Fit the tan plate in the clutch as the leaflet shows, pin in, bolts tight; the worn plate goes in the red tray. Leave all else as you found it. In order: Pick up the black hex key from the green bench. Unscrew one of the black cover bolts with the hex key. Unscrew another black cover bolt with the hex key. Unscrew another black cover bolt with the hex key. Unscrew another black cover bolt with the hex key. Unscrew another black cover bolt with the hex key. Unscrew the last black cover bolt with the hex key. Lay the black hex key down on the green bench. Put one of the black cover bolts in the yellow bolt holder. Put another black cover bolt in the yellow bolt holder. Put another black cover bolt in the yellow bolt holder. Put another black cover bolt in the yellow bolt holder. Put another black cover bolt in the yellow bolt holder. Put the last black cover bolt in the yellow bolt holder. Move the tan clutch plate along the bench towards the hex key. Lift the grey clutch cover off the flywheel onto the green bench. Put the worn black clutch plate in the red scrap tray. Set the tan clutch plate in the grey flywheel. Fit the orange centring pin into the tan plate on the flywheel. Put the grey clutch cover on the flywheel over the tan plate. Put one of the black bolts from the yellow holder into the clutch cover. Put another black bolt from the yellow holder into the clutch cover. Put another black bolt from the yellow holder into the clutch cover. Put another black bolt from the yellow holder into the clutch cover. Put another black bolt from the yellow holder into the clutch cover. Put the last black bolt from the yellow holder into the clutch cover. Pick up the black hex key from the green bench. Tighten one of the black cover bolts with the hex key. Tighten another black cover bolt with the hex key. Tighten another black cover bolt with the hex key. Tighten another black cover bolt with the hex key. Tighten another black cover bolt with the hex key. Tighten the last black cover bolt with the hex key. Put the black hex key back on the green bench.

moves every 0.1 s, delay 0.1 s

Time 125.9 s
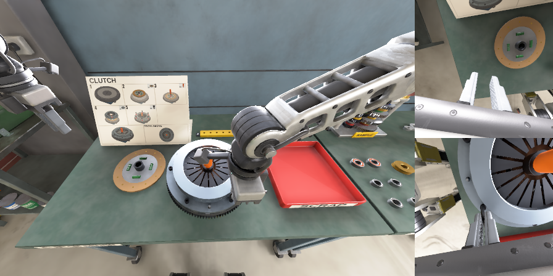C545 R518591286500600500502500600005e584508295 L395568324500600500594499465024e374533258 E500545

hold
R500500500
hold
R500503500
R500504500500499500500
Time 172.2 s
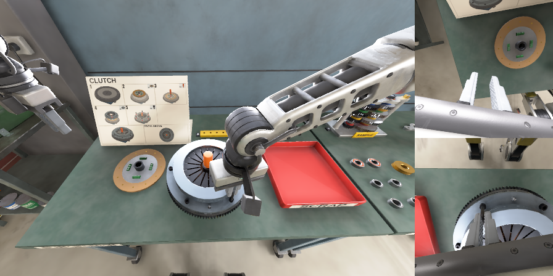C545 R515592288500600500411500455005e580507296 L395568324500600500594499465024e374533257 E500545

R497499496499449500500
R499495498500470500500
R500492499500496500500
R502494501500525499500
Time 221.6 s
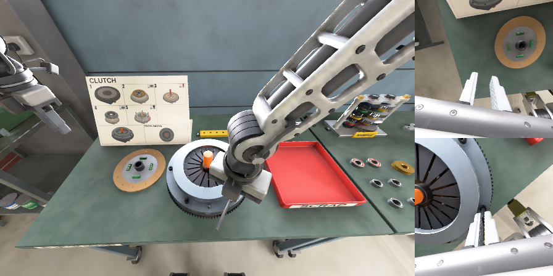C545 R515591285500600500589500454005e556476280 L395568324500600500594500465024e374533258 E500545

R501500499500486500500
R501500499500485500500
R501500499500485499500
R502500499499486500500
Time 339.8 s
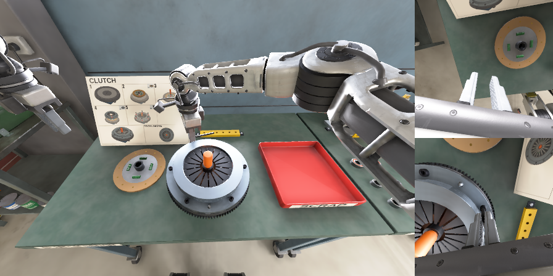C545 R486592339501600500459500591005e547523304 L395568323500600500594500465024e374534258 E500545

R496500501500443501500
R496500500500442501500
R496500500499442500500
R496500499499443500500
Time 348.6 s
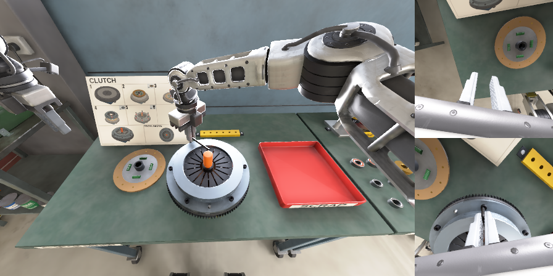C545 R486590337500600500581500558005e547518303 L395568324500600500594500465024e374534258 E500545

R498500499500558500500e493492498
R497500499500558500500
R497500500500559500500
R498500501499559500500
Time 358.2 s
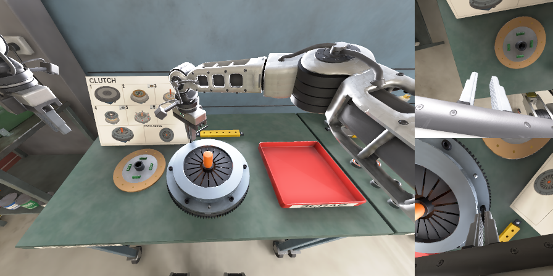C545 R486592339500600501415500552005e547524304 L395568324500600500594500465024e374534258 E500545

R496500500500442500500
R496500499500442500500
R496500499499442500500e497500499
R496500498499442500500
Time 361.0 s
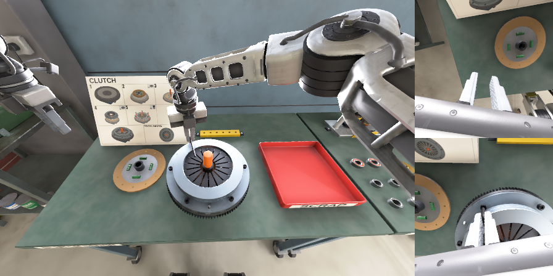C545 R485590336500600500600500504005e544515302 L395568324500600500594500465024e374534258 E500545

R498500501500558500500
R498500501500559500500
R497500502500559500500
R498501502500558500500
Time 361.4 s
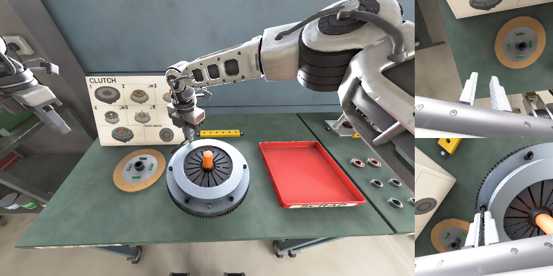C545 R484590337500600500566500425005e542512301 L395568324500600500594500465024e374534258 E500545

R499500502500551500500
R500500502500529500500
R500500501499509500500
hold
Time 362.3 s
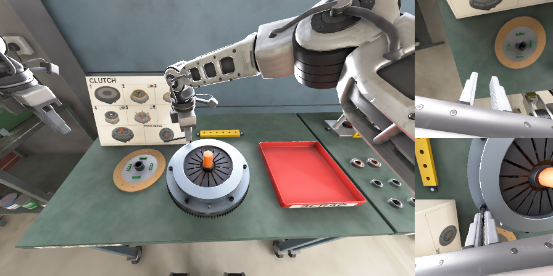C545 R483591337500600500526500404005e540511300 L395568324500600500594500465024e374534258 E500545

R500502499500489500500e499500500
R501501498500472500500
R501500498500456500500
R502500498499449500500
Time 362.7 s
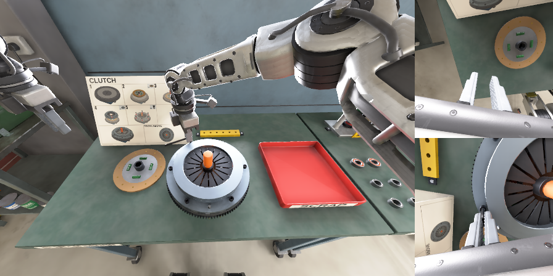C545 R483591337500600501548500412005e540512300 L395568324500600500594500465024e374534258 E500545

R502500498499448500500
R502500498500448500500
R502500499500449500500
R502500499500449501500
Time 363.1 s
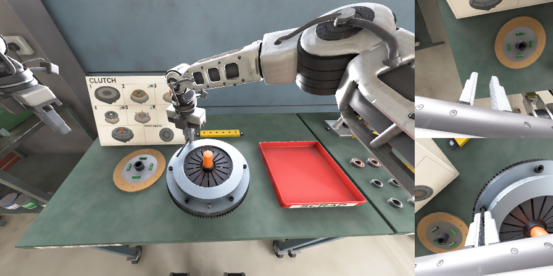C545 R484591336500600500598500480005e544515302 L395568324500600500594500465024e374534258 E500545

R502500500500448501500
R502500500499448500500
R501500501499448500500e502504501
R501500501500448500500
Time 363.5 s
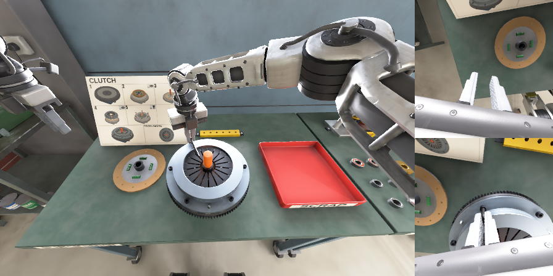C545 R486591337500600500584500555005e546518303 L395568324500600500594500465024e374534258 E500545

R501499501500455501500
R500497500500476501500
R499495500
R499493499500501500500
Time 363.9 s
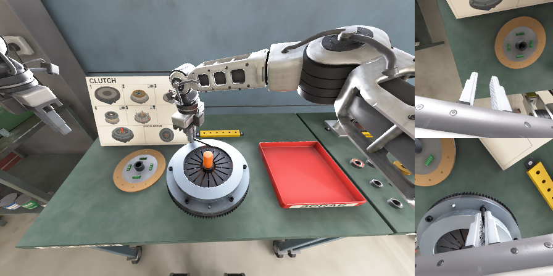C545 R486591337500600500546500589005e547519303 L395568323500600500594500465024e374534258 E500545

R499495499500515500500
R499498499500538500500
R499500499499552500500
R498501499500556500500
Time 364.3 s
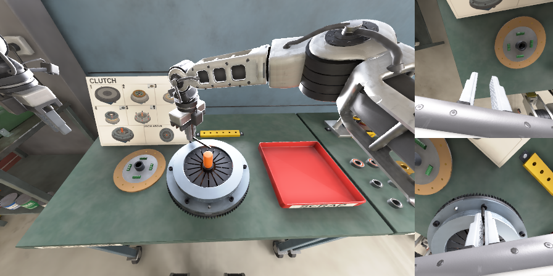C545 R486589337500600500576500565005e547517303 L395568324500600500594500465024e374535258 E500545

R497501499500557499500
R497501499500557499500
R497501500500558500500e492490496
R498501501500558500500
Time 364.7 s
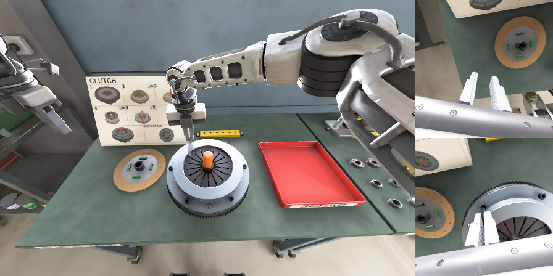C545 R484590336500600500599500485005e544514301 L395568324500600500594500465024e374535258 E500545

R498500502500557500500
R498501502500557500500
R498500502500544500500
R499500501500521500500
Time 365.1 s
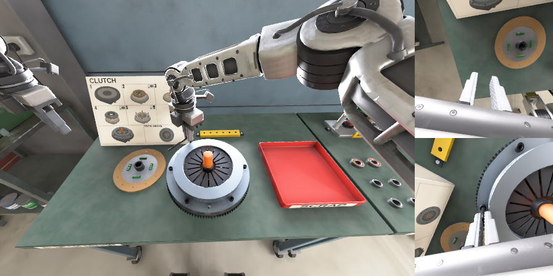C545 R483590337500600500555500416005e540511300 L395568324500600500594500465024e374534258 E500545

hold
hold
hold
R500501499500499500500
R501502499500497500500
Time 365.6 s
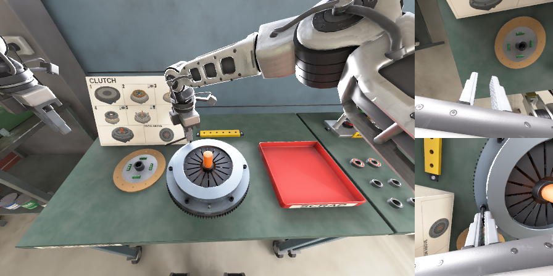C545 R483590337500600500546500411005e540511300 L395568324500600500594500465024e374534258 E500545

R501503500500496500500
R500503500499495500500
R501503499499483500500
R501501498500464500500
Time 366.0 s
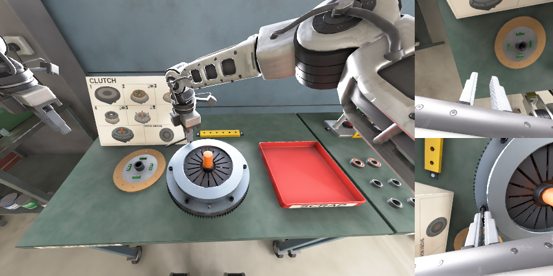C545 R483591337500600500553500416005e541512301 L395568324500600500594500465024e374534258 E500545

R502500498500451500500
R502500498500447500500
R503500499500446500500
R503500499500446500500
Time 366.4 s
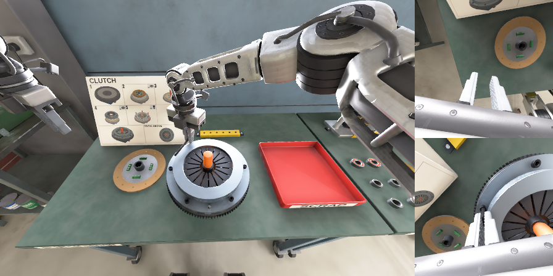C545 R484591336500600500596500472005e544515302 L395568324500600500594500465024e374534258 E500545

R502500500500447500500
R502500500500447500500
R502500501499446500500
R502500501499446500500
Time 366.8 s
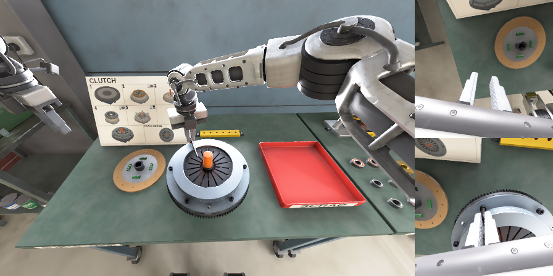C545 R485591336500600501591499542005e546517303 L395568324500600500594500465024e374534258 E500545

R501500502500446501500e503503501
R501500502500446501500
R500500502500446500500
R499500502500446500500
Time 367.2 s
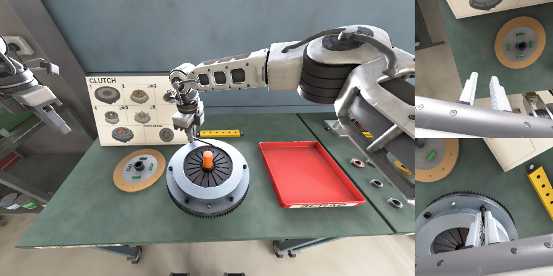C545 R486591337500600500532500595005e547519303 L395568324500600500594500465024e374534258 E500545

R499500502500446500500
R498500502499446501500
R498500501499446500500
R497500501500446500500
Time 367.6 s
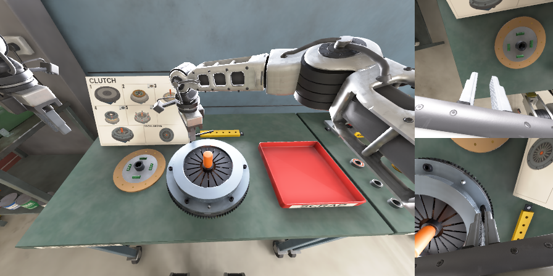C545 R486591339500600500444500583005e547523304 L395568324500600500594500465024e374534258 E500545

R497500501500446500500
R497500500499447501500
R497500500499447501500
R496500499500446500500
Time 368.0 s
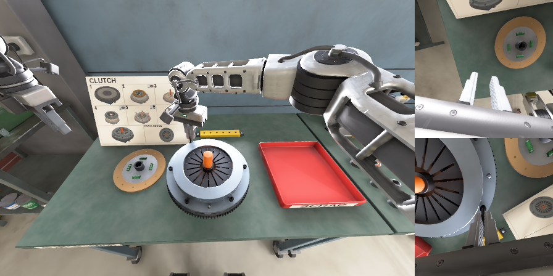C545 R485591339500600500404500527005e547525304 L395568323500600500594500465024e374534258 E500545

R497500499500458500500
R498500499500480500500
hold
hold
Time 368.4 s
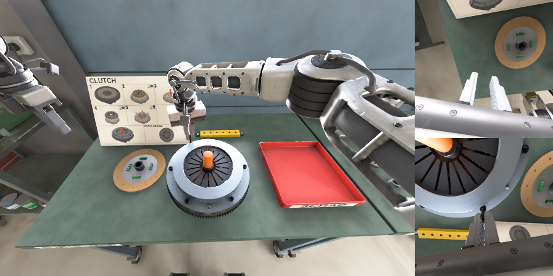C545 R484591339500600500405500469005e546526304 L395568324500600500594500465024e374534258 E500545

R500497499499502500500
R500495499499503500500e500494499
R500493499500503501500
R500491500500503500500
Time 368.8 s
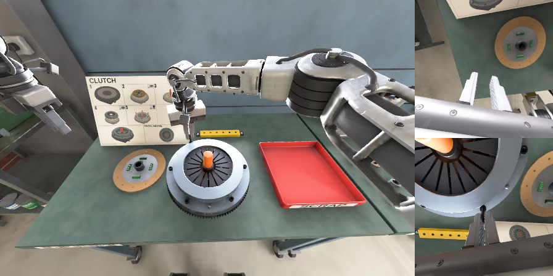C545 R484590339500600500404500472005e546524304 L395568323500600500594500465024e374534258 E500545

R501486501500510500500
R501481500500519500500
R502478494500532500500
R503479486500542500500
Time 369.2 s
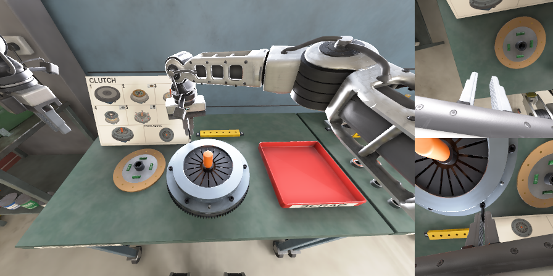C545 R485583339500600500400500493005e547520303 L395568324500600500594500465024e374534258 E500545

R504487477500547500500
R504496469500550500500
R503500465499551500500e512484497
R503500464499551500500e509482496
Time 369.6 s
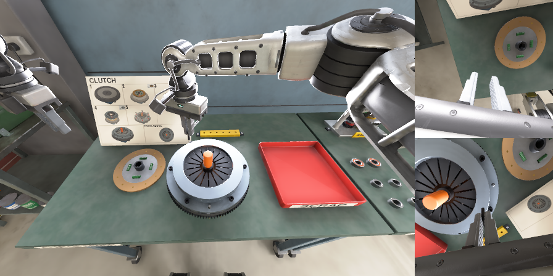C545 R486578330500600501415499552005e552515303 L395568324500600500594500465024e374534258 E500545

R503500464500552500500e507482495
R502500464500552500500e505483494
R502500464499551500500e501481493
R501500464499551500500e499481493
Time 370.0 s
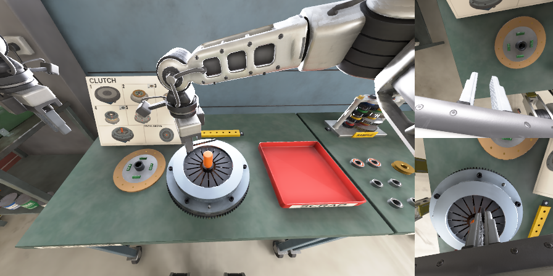C545 R487578312500600501485499599005e555504299 L395568323500600500594500465024e374534258 E500545

R501500464500552499500e496481492
R500500464500552499500e493479490
R500500465500551500500e491477488
R500501466500551500500e489477487
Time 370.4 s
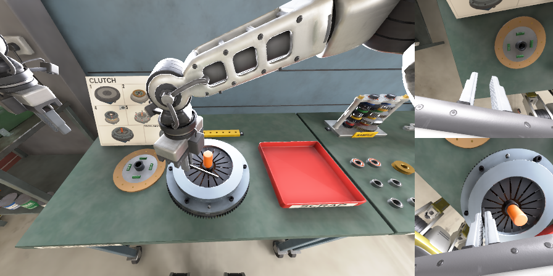C545 R487578296500600501558499581005e553495295 L395568323500600500594500465024e374534258 E500545

R499505470499548500500e486481488
R499511477499544500500
R499518487500535500500
R499523495500526500500
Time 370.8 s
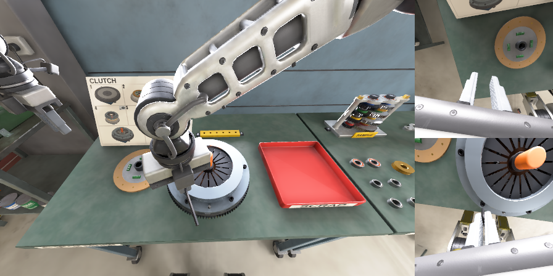C545 R486582284500600500597500526005e546489291 L395568324500600500594500465024e374535258 E500545

R499522499500520500500
R499518500500515500500
R499510500500508500500
R499503500500503500500
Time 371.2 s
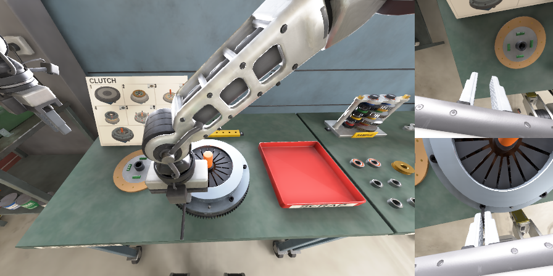C545 R486591283500600500600500499005e541491291 L395568324500600500594500465024e374535258 E500545

hold
hold
R500502501500498500500
R500504501500496500500
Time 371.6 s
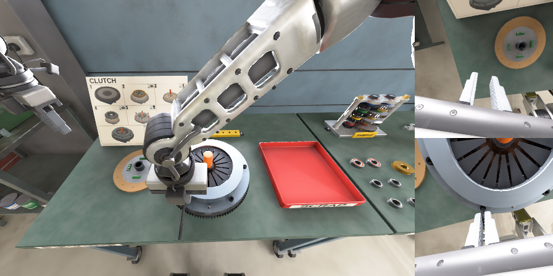C545 R485592284500600500600500498005e541491291 L395568324500600500594500465024e374535258 E500545

R500504500500495500500
R500503500500495500500
R500501500500496500500
R500500500
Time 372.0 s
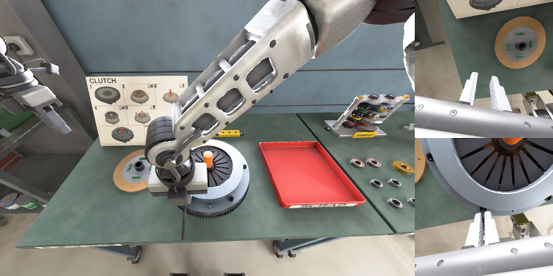C545 R486593284500600500600500505005e540492291 L395568324500600500594500465024e374535258 E500545

hold
hold
R501500500500476501500
R503500500500453501500
R503500501500444500500
